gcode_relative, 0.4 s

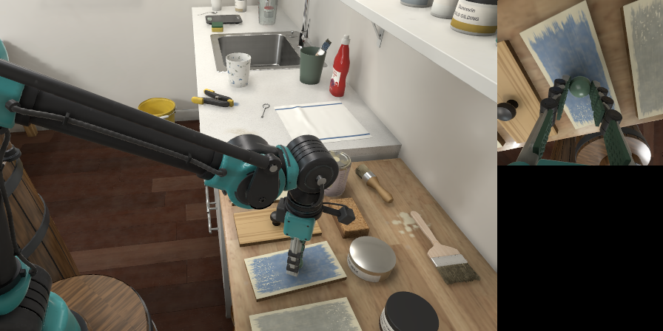R 555 379 2, 0 0 -100, 29 -96 0, 32. Camera 735 -38 599, -46 64 -62, 80 60 1

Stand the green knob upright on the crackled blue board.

G91 G1 X0.0 Y0.0 Z0.0 A0.0 B0.0 C0.0 S61.9
